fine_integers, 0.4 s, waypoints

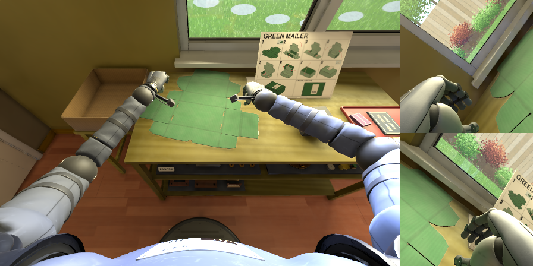R 690 -214 71, 37 -2 -93, 93 -5 37, 30, tips 15 25 124, 21 69 125, 4 69 125, -12 70 122, -27 72 109. L 767 178 86, 61 8 -79, -76 33 -56, 30, tips 15 -25 124, 21 -69 125, 4 -69 126, -12 -70 122, -27 -72 109. Base. Head 0 54. Camera 123 0 585, 58 0 -81, 0 -100 0
69028,-21436,7144,20642,19554,3747,2968,1496,2454,12430,2095,6920,12531,408,6924,12493,-1242,7014,12174,-2727,7221,10917,76663,17771,8605,-14838,20450,-4217,2981,1512,-2453,12440,2091,-6937,12529,414,-6930,12560,-1238,-6967,12168,-2745,-7223,10916,0,0,0,13,9497

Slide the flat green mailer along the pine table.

70526,-22352,5427,20620,19509,3796,2970,1506,2424,12434,2093,6973,12546,408,6871,12540,-1246,6942,12179,-2721,7206,10917,79685,17977,5816,-14828,20389,-4275,2976,1522,-2422,12444,2089,-6987,12544,416,-6868,12520,-1240,-6961,12171,-2740,-7208,10915,10,0,-1,17,9494
